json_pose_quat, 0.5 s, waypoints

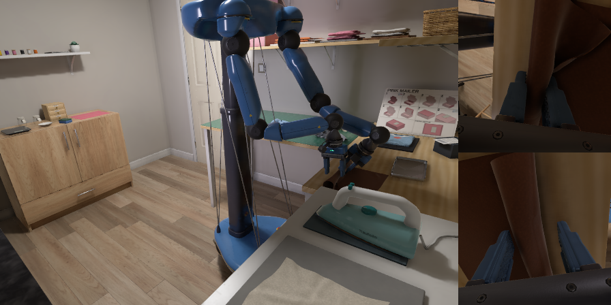R 456 -33 850, 10 0 -99, -99 0 -10, 56. L 459 78 825, -57 -1 -82, 82 1 -57, 23. Base. Camera 831 -1129 1380, -63 69 -36, 76 65 -6
{"right": {"position": [0.456, -0.033, 0.850], "rotation": [0.037, -0.708, 0.705, -0.035], "gripper": 0.056}, "left": {"position": [0.459, 0.078, 0.825], "rotation": [0.210, -0.672, -0.677, 0.212], "gripper": 0.023}, "base": [0.000, 0.000, 0.000]}

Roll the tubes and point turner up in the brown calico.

{"right": {"position": [0.449, -0.033, 0.850], "rotation": [0.150, -0.692, 0.690, -0.151]}, "left": {"position": [0.460, 0.078, 0.826], "rotation": [0.211, -0.674, -0.676, 0.211], "gripper": 0.019}}
